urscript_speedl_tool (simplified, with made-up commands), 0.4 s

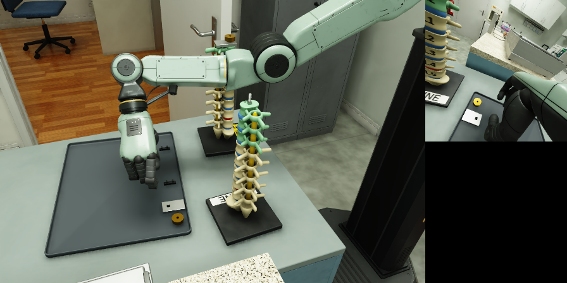R -137 570 608, 14 99 -3, 7 -4 -100, 24, tips 22 26 129, 22 86 130, 7 52 89, -13 49 80. Base. Camera 686, 0 60 80, 100 0 0

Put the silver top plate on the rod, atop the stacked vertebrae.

speedl(in_tool([-0.013, -0.004, 0.092, 0.00, 0.00, 0.00]), a=5)
rq_move(201)
set_thumb([0.000, 0.000, 0.000])
set_index([0.000, 0.000, 0.000])
set_middle([0.000, 0.000, 0.000])
set_ring([0.000, 0.000, 0.000])
set_base([0.000, 0.000, 0.000])
